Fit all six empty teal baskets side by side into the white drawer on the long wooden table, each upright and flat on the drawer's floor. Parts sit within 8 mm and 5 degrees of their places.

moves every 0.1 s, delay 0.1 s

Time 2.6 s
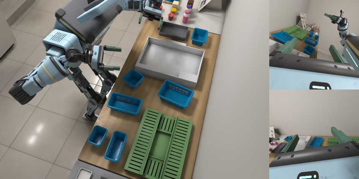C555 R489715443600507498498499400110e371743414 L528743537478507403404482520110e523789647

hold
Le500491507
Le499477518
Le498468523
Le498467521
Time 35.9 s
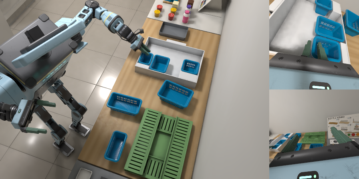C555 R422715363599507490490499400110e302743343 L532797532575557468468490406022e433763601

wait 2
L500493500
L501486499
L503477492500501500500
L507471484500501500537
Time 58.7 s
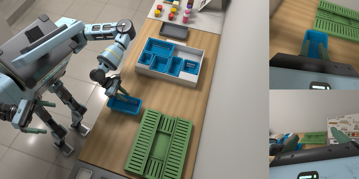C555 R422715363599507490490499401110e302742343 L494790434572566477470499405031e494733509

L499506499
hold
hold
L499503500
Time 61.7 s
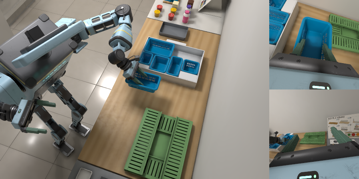C555 R422715363599507490490499400110e302743343 L525777462571566476469499405059e489733552

L541500537e485510536
L541500538500501500500e485512531
L541500538e485512529
L540501538e487510522
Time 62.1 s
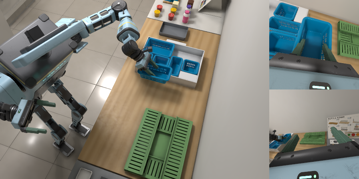C555 R422715363599507490490499400110e302743343 L543777479571566475468499405059e482738566

L540500538
L541499538
L541500538
L541500538500501500500
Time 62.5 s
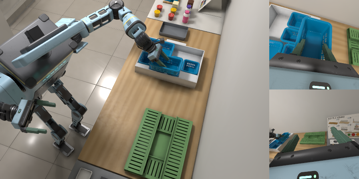C555 R422715363599507490490499400110e302742343 L560777496571566476468499405059e478742573

L541499538
L540499538e499500500
L540500538e503498496
L541499537e505497492
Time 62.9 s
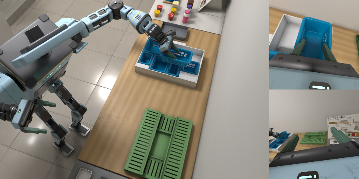C555 R422715363599507490490499400110e302742343 L578777512570567475467499406059e478742573

L541500538e509499488
L539501536500501499500e511499484
L533507531
L525512523
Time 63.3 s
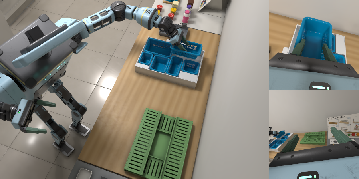C555 R422715363599507490490499400110e302742343 L594778528570566474466498406059e482742566

L515514513
L506512506
L501507502
hold
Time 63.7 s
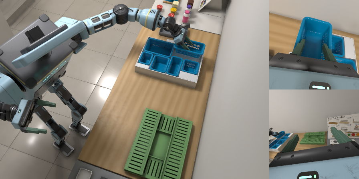C555 R422715363599507490490499400110e302742343 L598783531570566474466499406059e485744563

hold
hold
L500509500
L501517501500499500500
L501522501
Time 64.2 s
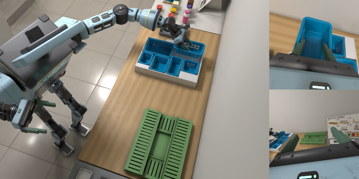C555 R422715363599507490490499400110e302742343 L598786531570566474467499406059e485745563

L500523501
L500522501
L500519500
L500514499
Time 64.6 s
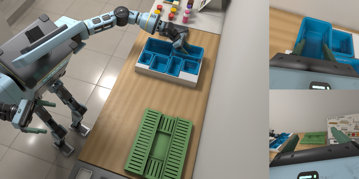C555 R422715363599507490490499400110e302742343 L599795532571566475467499406059e485748562

L500511500
L500508500
L499506501
L500503500
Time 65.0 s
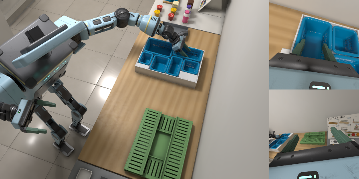C555 R422715363599507490490499400110e302742343 L599800532571566475467499406059e486750562

L500501500
hold
L500500500500500501490
L500500500500500501490
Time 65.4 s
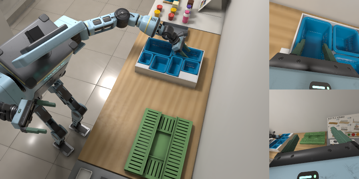C555 R422715363599507490490499400110e302742343 L599801532570566475467499405059e486750562

L500500500500500500490
L500500500500500500490
hold
L500500500
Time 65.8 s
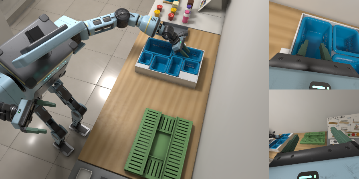C555 R422715363599507490490499400110e302742343 L599801532570567475467499405039e486750561

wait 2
L500495500
L499488500
L498477500
L495467501500500499540
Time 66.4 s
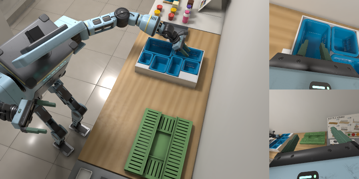C555 R422715363599507490490499400110e302742343 L598795532570567475467499405039e485748563

L487459501500501499540
L477457502499502499540
L468461503499504499540
L461469504499504499540
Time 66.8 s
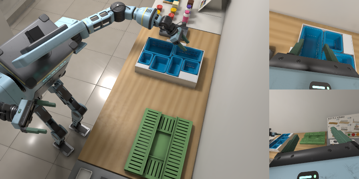C555 R422715363599507490490499400110e302742343 L589778533571565472464499407082e477744574

L457476503499504498528
L456481503499505498500
L456483504499505498500
L456483504499505498500
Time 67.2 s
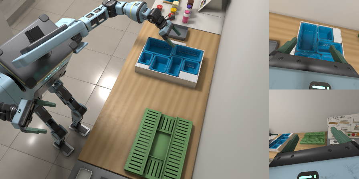C555 R422715363599507490490499400110e302742343 L570768535571562467459499409110e464749587

L456483503499505499500e470517519
L456483503499505499500e471519517
L456484503499505499500e472515515
L456484503499505498500e472512513
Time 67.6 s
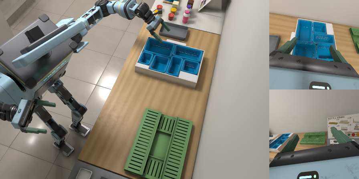C555 R422715363599507490490499400110e302742343 L551760536571559462453500412110e451756595

L455483504499505498500
L456483504499505499500
L461485503499505499500
L467487502499504499500
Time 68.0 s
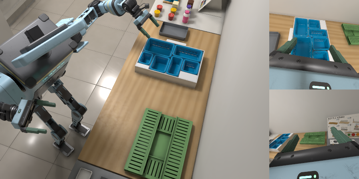C555 R422715363599507490490499400110e302742343 L532753538570557457448500415110e439762599

L477491501499503499500
L486495501
L494498500
hold
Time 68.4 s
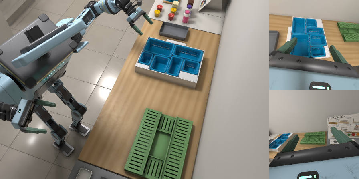C555 R422715363599507490490499400110e302742343 L525750539570556455446500416110e435764600

L500500500500501500500
L500500500
hold
hold
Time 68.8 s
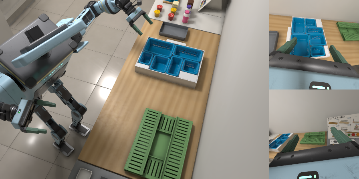C555 R422715363599507490490499400110e302742343 L525750538570556454445500417110e435764600

hold
hold
hold
hold
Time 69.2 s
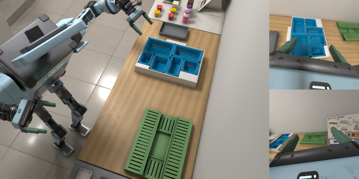C555 R422715363599507490490499400110e302742343 L525750538569556454445500417110e435764600

hold
hold
hold
hold
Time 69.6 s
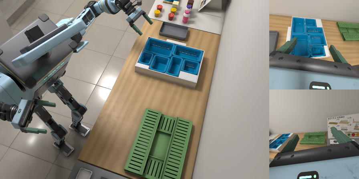C555 R422715363599507490490499400110e302742343 L525750538569556454445500417110e435764600

done
